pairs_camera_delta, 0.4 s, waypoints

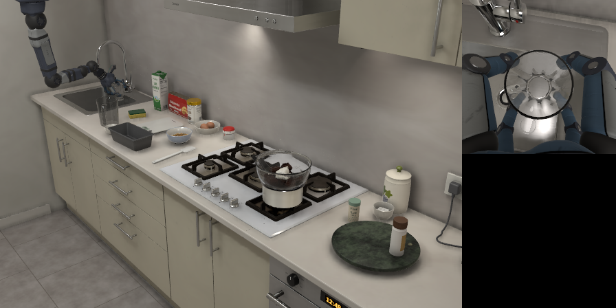R -716 -411 3288, 47 45 76, 20 78 -59, 81, tips 0 -49 146, 44 2 146, 0 48 147, -49 2 146. Base. Camera 1903, -1 -92 -40

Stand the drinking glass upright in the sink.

position x=-25 y=+109 z=+38 rotation rx=-0.5 ry=-0.8 rz=-2.6 grip=-15 thumb thumb_x=+0 thumb_y=+6 thumb_z=+0 index index_x=-15 index_y=+0 index_z=-3 middle middle_x=-3 middle_y=-19 middle_z=-4 ring ring_x=+17 ring_y=+3 ring_z=-4 | base forward=+0 left=+0 turn_left=+0.0
